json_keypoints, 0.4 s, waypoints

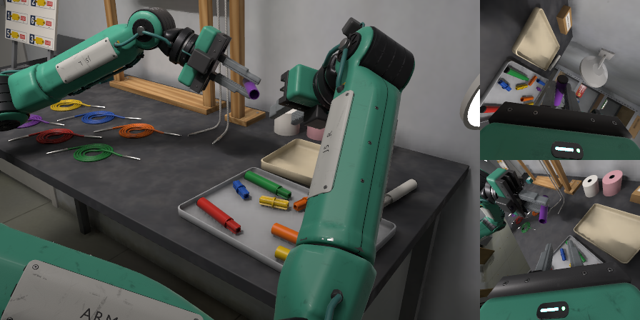R 647 -309 164, 28 77 -57, 75 -55 -37, 30. L 702 -193 175, 35 -82 -45, 35 -33 87, 18. Camera 52 -691 435, 70 56 -45, 62 -78 -1
{"right": {"points": [613.6, -401.6, 233.2, 628.3, -295.6, 173.4, 666.0, -323.0, 155.0]}, "left": {"points": [659.6, -95.1, 229.7, 708.5, -199.7, 191.9, 695.0, -187.0, 158.6]}}

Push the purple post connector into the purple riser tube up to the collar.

{"right": {"points": [589.7, -483.0, 185.0, 603.9, -383.4, 116.6, 639.0, -401.6, 109.1]}, "left": {"points": [658.4, -95.8, 230.3, 705.4, -196.5, 183.9, 698.3, -189.7, 166.4]}}
